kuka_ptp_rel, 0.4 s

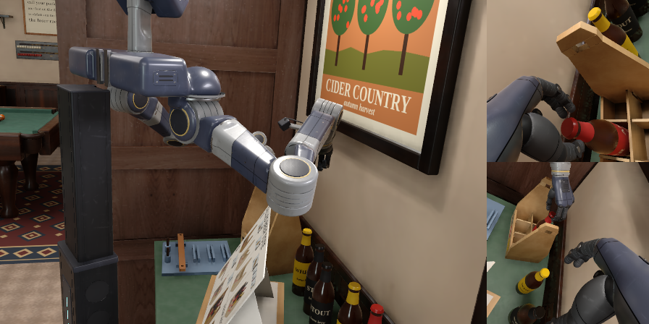R joints 77 76 -74 108 93 -75 -20, 435 -251 431, 0 0 -100, 67 74 0, 86, tips 15 -4 124, 24 94 126, 6 98 125, -10 40 67, -21 39 60. L joints 22 60 -75 56 85 -53 -58, 604 37 242, 15 -2 -99, -24 97 -5, 39, tips 15 -20 125, 24 -74 125, 7 -74 126, -10 -40 66, -21 -39 60. Torso joints 796. Base. Camera -406 -1053 788, 58 77 -27, 81 -59 6

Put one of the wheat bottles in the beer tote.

R: PTP_REL {A1 3.25, A2 -1.87, A3 1.64, A4 -6.62, A5 6.06, A6 -5.85, A7 -17.63}
R: GRIP(50.6)
R: SET_thumb({thumb_x 0.2, thumb_y 15.9, thumb_z 0.3})
R: SET_index({index_x 0.0, index_y -13.2, index_z 0.1})
R: SET_middle({middle_x -0.1, middle_y -14.4, middle_z 0.0})
L: PTP_REL {A1 0.39, A2 5.31, A3 -0.76, A4 7.30, A5 -0.69, A6 -3.23, A7 10.44}
L: GRIP(40.6)
